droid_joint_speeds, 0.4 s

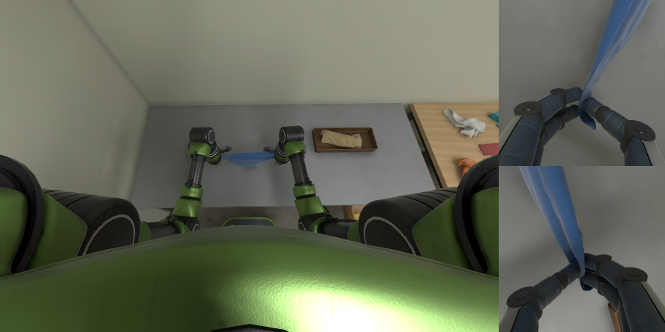R joints -10 -2 100 11 -112 22, 472 -144 967, 40 1 -91, 90 -19 40, 0, tips 0 -10 145, 12 6 147, -12 7 147. L joints -7 -3 101 13 -112 24, 469 157 967, 40 0 -92, -88 -27 -39, 0, tips 0 10 146, 12 -8 147, -12 -8 147. Torso joints 822. Base. Head 0 69. Camera 89 0 1802, 36 0 -93, 0 -100 0

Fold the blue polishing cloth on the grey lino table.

[-0.03, -0.12, 0.33, -0.04, 0.07, 0.01, 1.00, 0.000, 0.000, 0.000, 0.000, 0.000, 0.000, 0.000, 0.000, 0.000, -0.03, -0.12, 0.32, -0.04, 0.08, 0.00, 1.00, 0.000, 0.000, 0.000, 0.000, 0.000, 0.000, 0.000, 0.000, 0.000, 0.000, 0.000, 0.000, 0.000, 0.00, 0.00]
